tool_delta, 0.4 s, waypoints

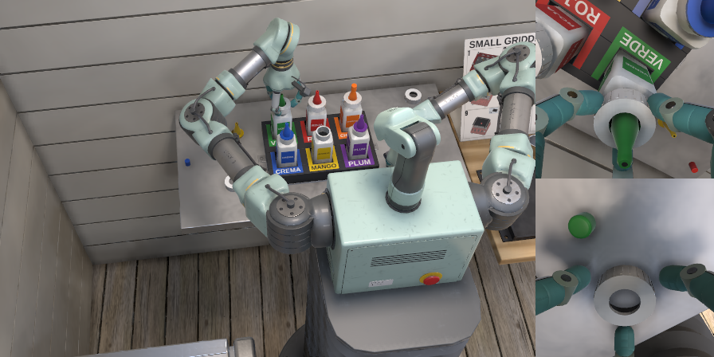R 329 1480 1044, 0 100 0, 51 0 -86, 62, tips 0 -39 147, 34 20 146, -34 19 146. L 10 1339 1202, 0 100 -1, -32 -1 -95, 42, tips 0 28 146, 26 -12 146, -24 -16 146. Base. Camera 1497, -2 81 58, 100 2 0

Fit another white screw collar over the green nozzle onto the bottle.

R500500500500500500501t500501500i500500500m500500500 L501499502500500466485t500485494i477504492m515517492 B500500500
